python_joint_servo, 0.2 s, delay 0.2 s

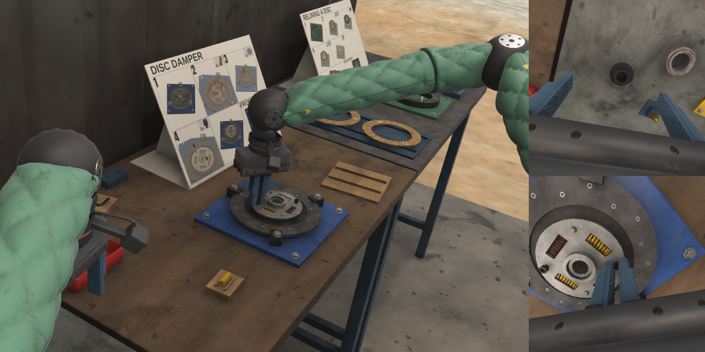R joints -41 114 32 110 -77 74 -102, 687 -506 54, 0 0 -100, 72 69 0, 8. L joints 98 35 -83 103 98 -99 69, 753 71 176, 0 0 -100, 0 100 0, 110. Torso joints 570. Camera 406 534 707, 22 -85 -48, -94 -32 12
right.servo_j([-0.709, 1.986, 0.561, 1.914, -1.340, 1.283, -1.777])
right.gripper.move(0.008)
left.servo_j([1.703, 0.604, -1.454, 1.790, 1.713, -1.730, 1.204])
left.gripper.move(0.110)
torso.move(0.570)

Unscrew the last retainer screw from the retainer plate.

right.servo_j([-0.746, 1.966, 0.613, 1.915, -1.363, 1.309, -2.471])
right.gripper.move(0.023)
left.servo_j([1.702, 0.605, -1.455, 1.791, 1.712, -1.729, 1.204])
torso.move(0.571)
